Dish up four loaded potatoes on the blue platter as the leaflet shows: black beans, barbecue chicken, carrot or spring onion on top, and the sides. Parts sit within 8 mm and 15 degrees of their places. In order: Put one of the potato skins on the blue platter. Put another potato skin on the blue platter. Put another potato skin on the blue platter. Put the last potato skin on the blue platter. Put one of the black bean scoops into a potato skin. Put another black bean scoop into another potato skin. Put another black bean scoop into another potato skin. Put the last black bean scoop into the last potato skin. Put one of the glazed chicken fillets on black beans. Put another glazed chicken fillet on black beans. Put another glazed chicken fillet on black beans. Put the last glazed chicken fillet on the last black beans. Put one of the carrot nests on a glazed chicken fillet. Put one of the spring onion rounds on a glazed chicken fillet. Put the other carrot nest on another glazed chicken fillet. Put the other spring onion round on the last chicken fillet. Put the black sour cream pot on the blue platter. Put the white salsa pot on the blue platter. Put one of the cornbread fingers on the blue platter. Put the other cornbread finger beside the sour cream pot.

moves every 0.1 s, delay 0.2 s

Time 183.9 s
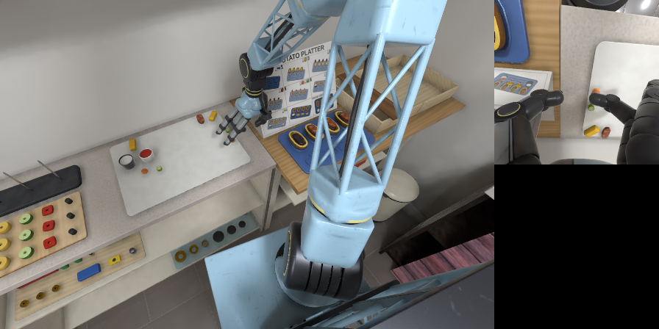C555 R501666406495600503414497449042t500466658i530623659m500531660r470624657e544513331

R448501518501494499500
R449501522501495500500
R451502526501495500500
R455502530501494500500
R457501534501494500500
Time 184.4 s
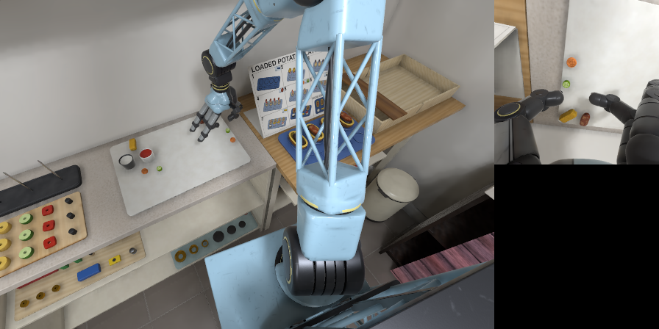C555 R471667416497600503420499440042t500466658i530623659m500531660r470624657e529522345

R460502537501494500500
R462504537501495500500
R467507533501496500500
R474508527501496501500
R483511518
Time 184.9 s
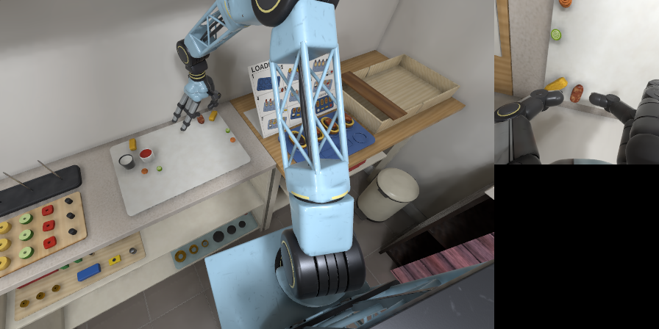C555 R452668432497600503426500433042t500466658i530623659m500531660r470624657e521533357

R491511510501499501500
R496507504
hold
R501500500
hold
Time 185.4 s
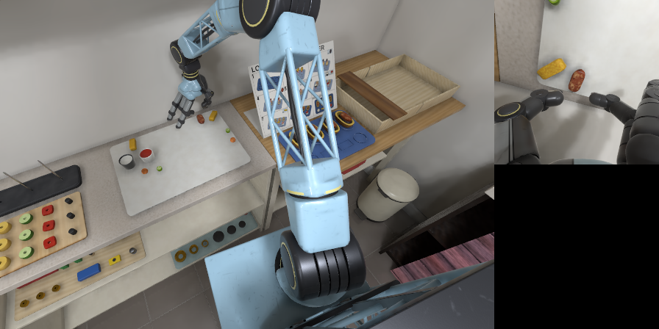C555 R445673440496600503428500431042t500466658i530623659m500531660r470624657e515542365

hold
hold
R499505501t500501500m500499500
R499511502
R499519502
R499523502
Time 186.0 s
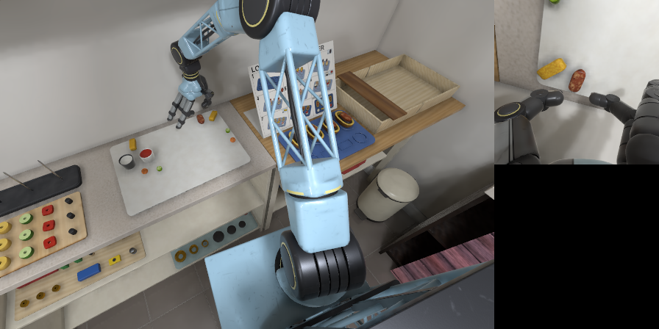C555 R445675440496600504428500431041t500467657i530623659m500531660r470624657e515543365

R499524501
R499521501t500502501m500498500
R500515500t500505501m500495500
R500509500t500505500m500495500
Rt500505500m500495500
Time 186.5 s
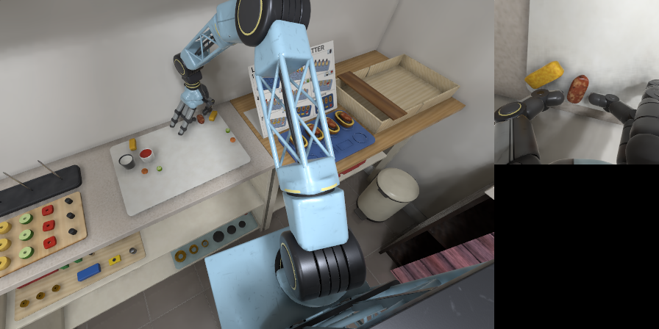C555 R445685440496600503428500431039t500468658i530623659m500530660r470624657e513548369

Rm500495500
Rt500503500m500495500
Rt500503500m500495500
Rt500499499m500499499
Rt500501498i500500499m500497498r500497503
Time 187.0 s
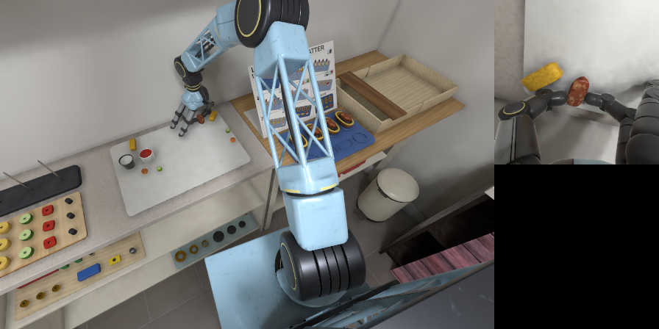C555 R445687440496600504428500431027t500473658i530623659m500523660r470624657e513549369

Rt500502498i500496504m500494497r500493506
Rt500504498i500492507m500493497r500493506
R500499500t500504499i500490508m500493498r500492506
R500492500m500494498r500492506
R501483500i500491507m500495499r500492506
